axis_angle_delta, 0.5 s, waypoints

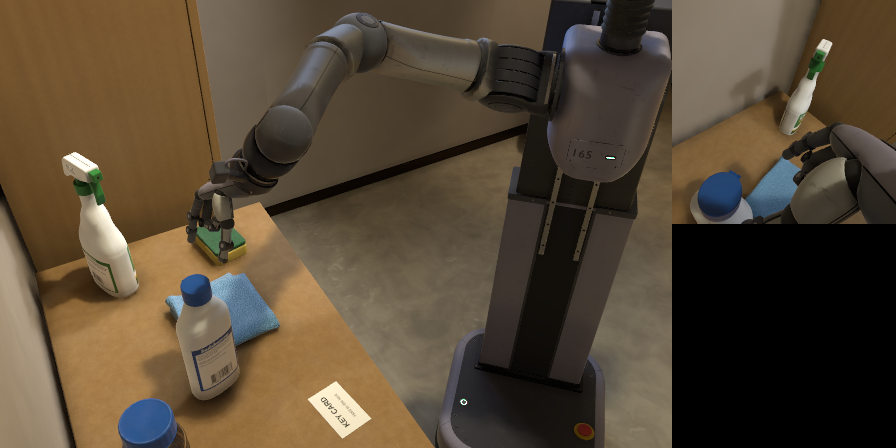R 543 -507 246, 49 -9 -87, -47 -86 -17, 45, tips 12 0 104, 12 79 105, 5 37 62, -9 34 56. Camera 1136 -120 839, -73 -25 -63, -30 95 -2

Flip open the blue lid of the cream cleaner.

position: 2.9 0.3 -2.2; rotation: -0.83 -0.43 0.35 0.3; gripper: 3.1; thumb: 0.1 1.2 0.0; index: 0.1 -1.1 0.0; middle: 0.0 0.0 -0.1; ring: 0.0 0.0 -0.1
